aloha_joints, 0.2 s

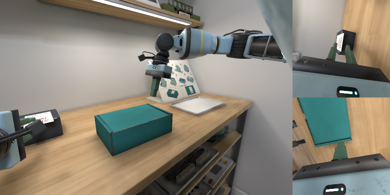R joints 129 44 -94 94 105 -79 -35, 557 -198 948, 3 25 -97, 99 -11 0, 0. L joints 81 59 -67 112 4 -22 -21, 629 210 913, 86 -47 -21, -21 6 -98, 26. Torso joints 368. Base. Camera 166 203 1086, 71 -65 -26, -68 -73 -1
[1.411, 1.028, -1.161, 1.951, 0.073, -0.389, -0.360, 0.24, 2.250, 0.773, -1.645, 1.634, 1.828, -1.387, -0.609, 0.00, 0.368, 0.000, 0.000, 0.000]

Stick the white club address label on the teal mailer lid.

[1.256, 0.993, -1.019, 1.909, -0.127, -0.326, -0.299, 0.21, 2.250, 0.774, -1.645, 1.634, 1.828, -1.387, -0.609, 0.00, 0.368, 0.000, 0.000, 0.000]
